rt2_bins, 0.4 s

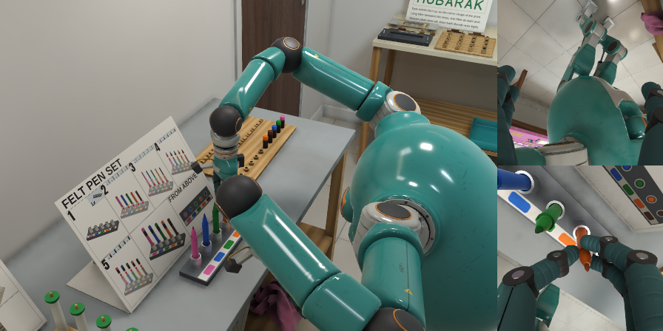R 471 18 117, 4 -3 -100, 57 -82 4, 2, tips 0 -9 144, 12 8 145, -12 12 146. L 247 320 210, -34 -24 -91, 60 -80 -1, 126, tips 0 75 145, 12 -74 147, -12 -74 147. Base. Camera 152 947 888, 22 -80 -56, -96 -27 0

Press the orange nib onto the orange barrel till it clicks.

0 128 128 140 128 128 128 255 128 128 128 128 128 128 128 128 128 128 128 128 128 128 128 0 128 128 128 128 128 128 128 128 128 128 128 128
